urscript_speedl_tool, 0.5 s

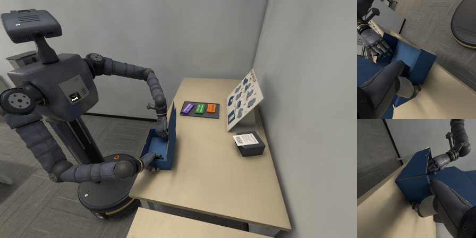R -148 698 494, 56 82 6, 6 -12 99, 4, tips 16 40 122, 21 59 123, 4 59 125, -12 61 121, -27 62 109. L -117 697 728, 37 92 10, 40 -25 88, 3, tips 15 -36 123, 20 -58 123, 2 -51 124, -12 -50 120, -27 -56 110. Base. Camera 721, -4 62 79, 100 6 0

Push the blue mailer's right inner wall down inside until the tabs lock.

speedl(in_tool([0.006, -0.002, 0.009, 0.00, 0.00, 0.01]), a=5) # right
rq_move(255) # right
set_thumb([0.006, 0.006, -0.005]) # right
set_index([0.000, 0.000, 0.000]) # right
set_middle([-0.001, 0.006, 0.003]) # right
set_ring([0.000, 0.001, 0.002]) # right
set_little([0.000, 0.000, 0.000]) # right
speedl(in_tool([0.000, 0.000, 0.000, 0.00, 0.00, 0.00]), a=5) # left
rq_move(255) # left
set_thumb([0.000, 0.000, 0.000]) # left
set_index([0.000, 0.000, 0.000]) # left
set_middle([0.000, 0.000, 0.000]) # left
set_ring([0.000, 0.000, 0.000]) # left
set_little([0.000, 0.000, 0.000]) # left
set_base([0.000, 0.000, 0.000])
